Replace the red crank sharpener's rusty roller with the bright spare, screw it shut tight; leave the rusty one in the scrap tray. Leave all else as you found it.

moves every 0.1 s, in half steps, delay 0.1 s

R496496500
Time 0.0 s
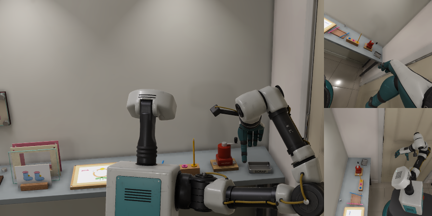C521 R557674603501600500522500598096t515488623i521606624m504606625r487607622l472604602e591681540

B500504503
B499515512
B498529523
B497541534
B496551541
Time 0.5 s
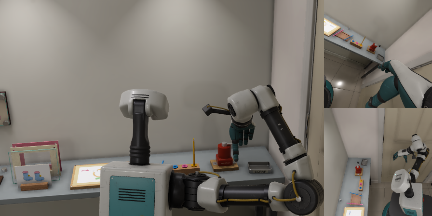C521 R547675608500600500517500599096t515488623i521606624m504606625r487607622l472604602e585680545

B496558546
B495560548
B495558547
B496552543
B497544537
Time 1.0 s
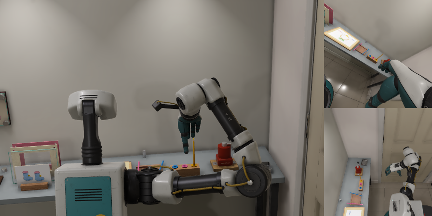C521 R506674623501600500500500600096t515488623i521606624m504606625r487607622l472604602e557681568

B497532527
B499518515
hold
hold
hold
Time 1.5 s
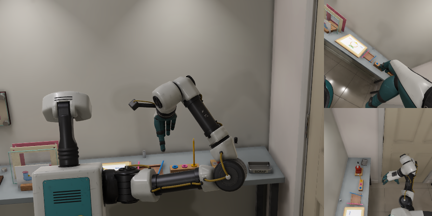C521 R490674628501600500493500600096t515488623i521606624m504606625r487607622l472604602e542682579

hold
hold
hold
hold
hold
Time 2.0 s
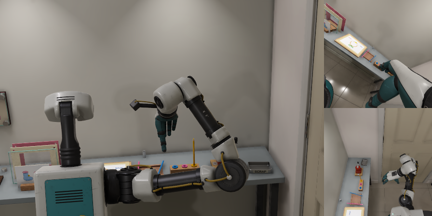C521 R491674628501600500493500600096t515488623i521606624m504606625r487607622l472604602e542681578

R498494498
R497482494e503492506
R497466492502500500500e507476507
R497450492e508460503
R494442495e503446490
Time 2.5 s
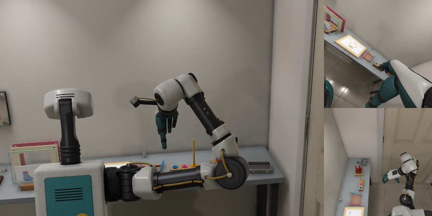C521 R491670627500600501493499600096t515488623i521606624m504606625r487607622l472604602e542678577

R496442498e503444490
R496450498e508452503
R496454500e509460511
R496454500e509460511
R496454500e509460513
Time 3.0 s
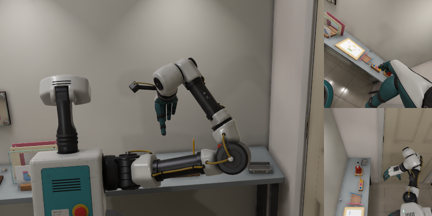C521 R491658626500600501493499600096t515488623i521606624m504606625r487607622l472604602e542664573

R496456500e511462515
R496456502e509462513
R496454504e505458507
R496456504e506458505
R496460504e507464511
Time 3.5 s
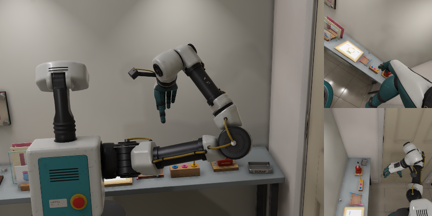C521 R491647627500600501493499600096t515488623i521606624m504606625r487607622l472604602e543652573

R496470504e513482539
R496486504498500500500e512498545
Re507506531
hold
hold
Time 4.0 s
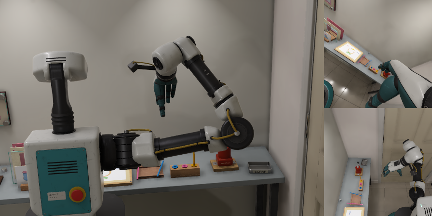C521 R491644627500600500493500600096t515488623i521606624m504606625r487607622l472604602e545647577

hold
hold
hold
Ri501500500r500492501l500499501
Ri502500500m501500500r500462496l502480507
Ri502500500m502500500r502437471l505448498
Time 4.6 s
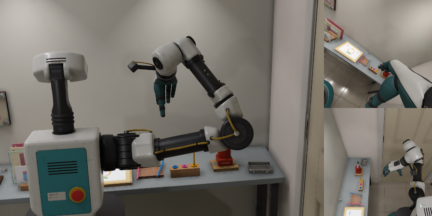C521 R491643627500600500493500600096t515488623i521606624m504606625r487605622l472604602e545647577

Rm502500500r502447450l507438471
Rr502474452l505459452
Rr501496473l502486462
Rl500500483
hold
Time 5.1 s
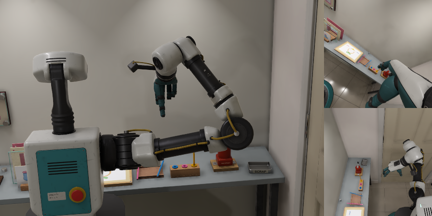C521 R491643627500600500493500600096t515488623i523606624m506606625r490540569l478538565e545647577

R494494501t500511501i501485501m500488500r500500498l501501497
R492492503t500512501r500500499
Rt500514501i500487500m500488500
Rt500512500i500489500m500488500
R494494499t500512500i500488500m500488500
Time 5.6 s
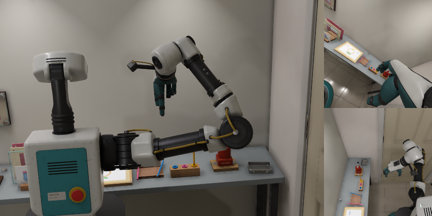C521 R490643628500600500493500600077t515500624i524590625m506594625r490540566l479539559e544645574

Rt500512500i500488500m500488500
Rt500511500i500488500m500488500
Rt500510500i500495500m500488500
Rt500509500i500495500m500495500
Rt500502500i500496500m500495500
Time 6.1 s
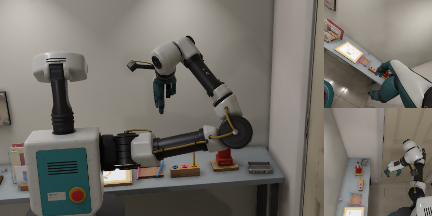C521 R490643628500600500493500600042t515517624i524573626m506575625r490540566l479539559e544644573

R492492501t500503500m500497500
R492490501t500502499
Rt501512498i499495499m500494498r500500498l500500499
Rt500503500i500499500m500498500r500500499l500500501
Rt500508499i500496499m500496499r500500498l500500499
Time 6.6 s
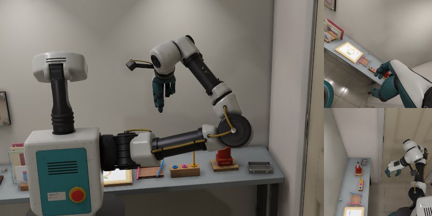C521 R490642628500600500493500600029t515525624i524568625m506569625r490540566l479539559e543642570

Rt499496501i500503500m500502501r500500501l500500501
hold
R494496501
R492496503500500504500
R487494507497498508500
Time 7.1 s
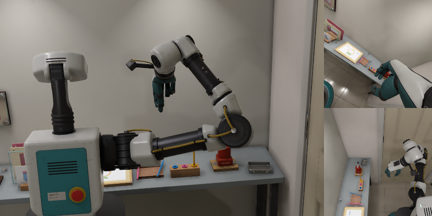C521 R490642628500600500493500600029t515525624i523569625m506569625r490540566l479539560e543642571

R485494511495498512500
R483494513493496513500
R478494516492496517500
R476492520492496521500
R474490524490496525500
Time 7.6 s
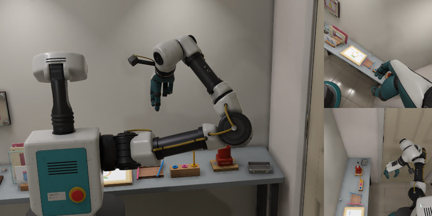C521 R486642630490599495490504599030t515525624i523570625m506569625r490540566l479539560e544642574

R471490528487496529500
R469488529485498533500
R469488533483500537500
R471486538482500541500
R472484544480502544500
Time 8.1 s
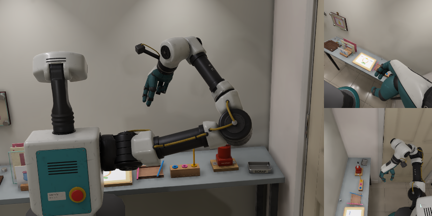C521 R479640637465592483486512598030t515525624i523570625m506569625r490540566l479539560e544643580

R476484548476504548500
R479482554473508550500
R485484561471510552500
R492486570467514555500
R499490576465516557500
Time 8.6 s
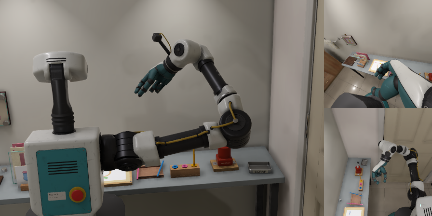C521 R472636649430564468482527595030t515525624i523570625m506569625r490540566l479539560e545649590

R511496583463520559500
R522504592459524559500
R535516601455528560500
R549530607452534562500
R565548610450538562500e496574518
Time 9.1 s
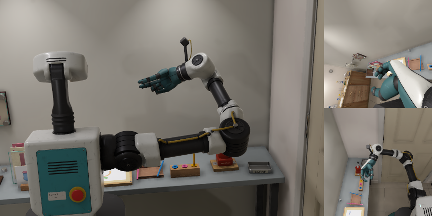C521 R476635671405510471479549585030t515525624i523570625m506569625r490540566l479539560e545660597

R580570614446540562500e492560501
R599594611442546561500e497552492
R615620605440552563500e493568489
R644652601432562568500
R667674591427572578500
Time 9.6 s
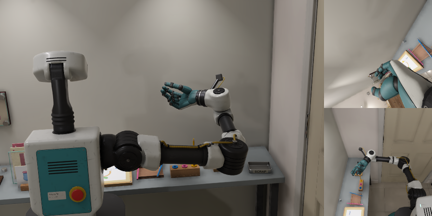C521 R498653701413453516473572564030t515525624i523570625m506569625r490540566l479539560e543678598

R668664571430576582500
R646626553442572583500
R619584545457566582500
R595548541469558582500
R575520539479552582500
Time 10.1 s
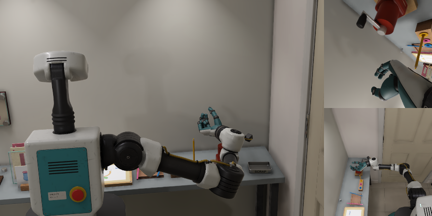C521 R539689722486442580450574545030t515525624i523570625m506569625r490540566l479539560e538696594

R559500535486548585500
R545486532494546586500
R540476528500544586500
R534474525504540587500
R530474519507538585500
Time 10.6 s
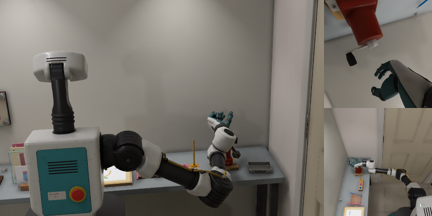C521 R558693731555469578430534563030t515525624i523570625m506569625r490540566l479539560e530707601

R529478515509538583500
R527482508509538579500
R528492502507536577500
R528500498503534577500
R527508494502534572500
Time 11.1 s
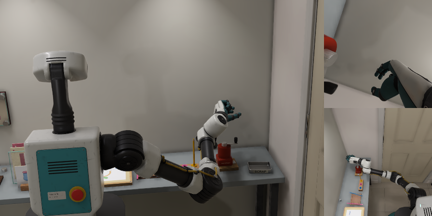C521 R568692734582518554449484584030t515525624i523570625m506569625r490540566l479539560e523710614

R523512490498532568500
R519516486496530564500
R516518483495528562500
R510520481493526558500
R506518478491526555500
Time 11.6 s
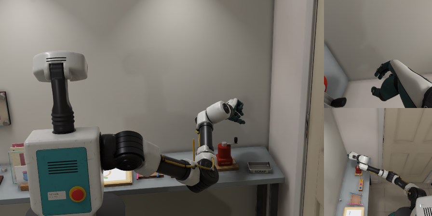C521 R573699731569566531490466594030t515525624i523570625m506569625r490540566l479539560e521705623

R500516478489522551500
R496512478490520547500
R492510477490518545500
R490508477488516541500
R486504479489512535500
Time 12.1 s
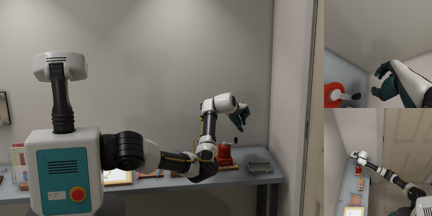C521 R573705725537592514521477595030t515525624i523570625m506569625r490540566l479539560e522699628

R486502479491510531500
R486500481491508529500
R485498483492508525500
R485496485494506522500
R487496487494504518500
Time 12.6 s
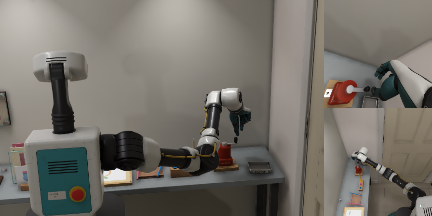C521 R569707720511599504534493594030t515525624i523570625m506569625r490540566l479539560e522694631

R491496489495504514500
R493494491497502508500
R495496493498502504500
hold
hold
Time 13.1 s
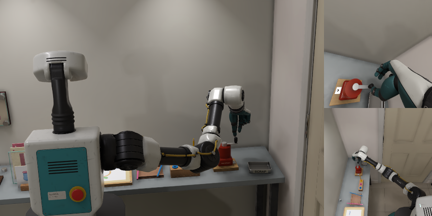C521 R567707718501600500537500593030t515525624i523570625m506569625r490540566l479539560e523693632

hold
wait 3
R499494494
hold
R498496496
hold
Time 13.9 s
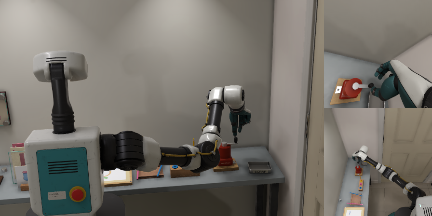C521 R567707718500600500537500593030t515525624i523570625m506569625r490540566l479539560e523692631

hold
R501510494
R501524488502500502500
R503534488
R503530492
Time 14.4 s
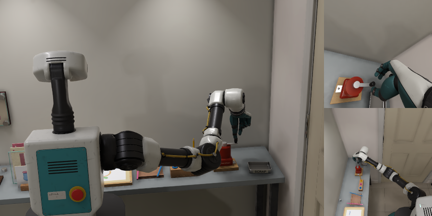C521 R567711717500600500537500593030t515525624i523570625m506569625r490540566l479539560e524694629

R504518504
R503504516
R502496528
R499496536
R490496547
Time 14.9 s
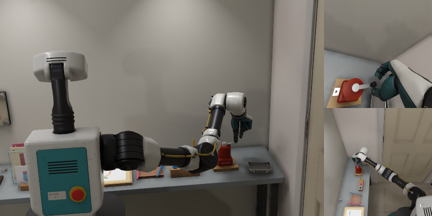C521 R568715721499600500537500593031t515524625i523570625m506569625r490540566l479539560e522694632

R477494556
R449494558t501501500
R421494549t501502500
R410494518
R409496486
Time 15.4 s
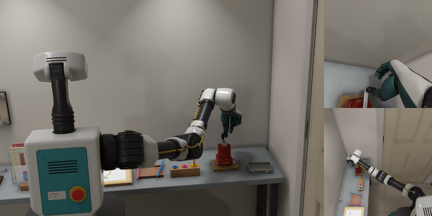C521 R557715734499600500537500593031t514523625i523570625m506569625r490540566l479539560e510689646

R424498451
R440496426
R472496407
R505498398
R541498405t500498500
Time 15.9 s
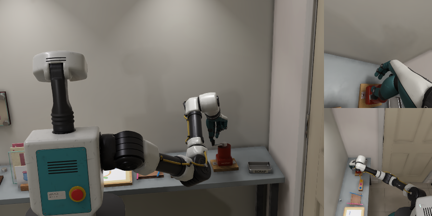C521 R543715719500600501538499593029t516526624i523570625m506569625r490540566l479539560e516705630

R571496426
R590494462
R599492499t499498500
R586494532
R561496556t498499500
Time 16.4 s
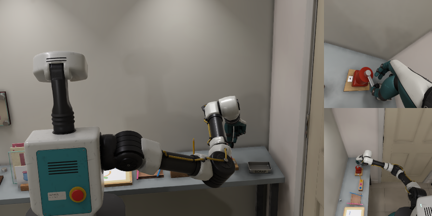C521 R563714709499600500537500593031t516524624i523570625m506569625r490540566l479539560e534694612

R536496569
R507494583t498501499
R478494588
R441494579t500503499
R417492557
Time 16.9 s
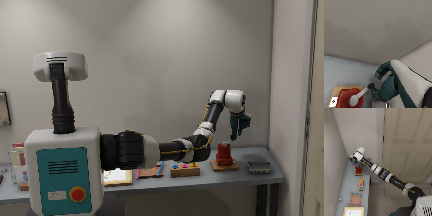C521 R567715729498600500537501593032t514522624i523570625m506569625r490540566l479539560e516689641

R408494520t501503500
R407496486
R420496451
R438496426t502500501
R472496407
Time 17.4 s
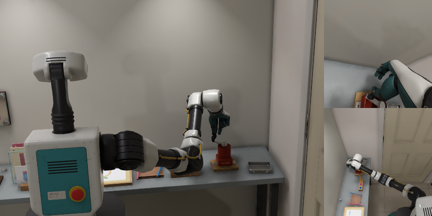C521 R545714728500600501538499593028t514526624i523570625m506569625r490540566l479539560e510700640

R505498398t502498501
R542496407
R571496428t500498500
R592494462t499498500
R600492499m500501500
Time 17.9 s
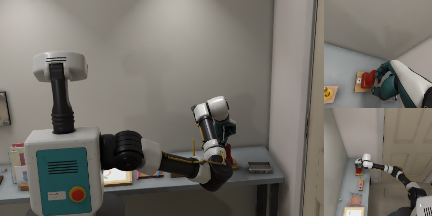C521 R552715708500600500537500593029t517525625i523570625m506569625r490540566l479539560e532698612

R587494534t498498500
R559496555t498499500
R536496569
R507494581
R480494589t499502500
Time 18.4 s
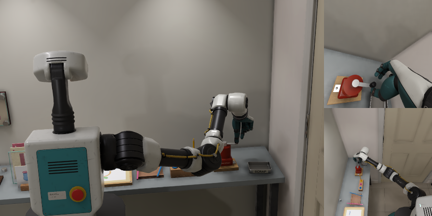C521 R570715719498600500538501593033t515522625i523570625m506570625r490540566l479539560e524694629

R443494575
R421492553
R420494521t500503499
R430494496t501503499
R451496484
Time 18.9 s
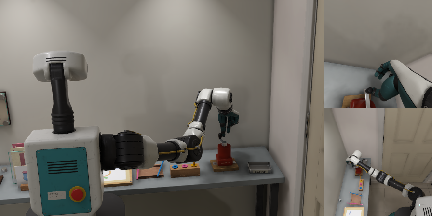C521 R555714733499600500537500593031t513524624i523570625m506570625r490540566l479539560e510691645

R469496485t502502500
R483496490t502501500
hold
Rt502499500
hold
